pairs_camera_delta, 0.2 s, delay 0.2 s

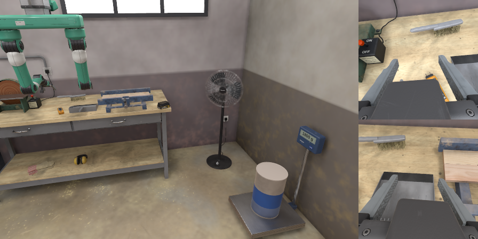R -883 -302 2108, -21 30 93, 97 -3 23, 80. L -1204 -282 2043, -17 23 96, 98 -9 20, 80. Base. Camera 1682, -1 -91 -41

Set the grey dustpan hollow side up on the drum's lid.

R: position x=-33 y=+103 z=-56 rotation rx=-7.6 ry=-1.2 rz=-0.9 | L: position x=+7 y=+58 z=-46 rotation rx=-5.0 ry=+0.0 rz=-0.8
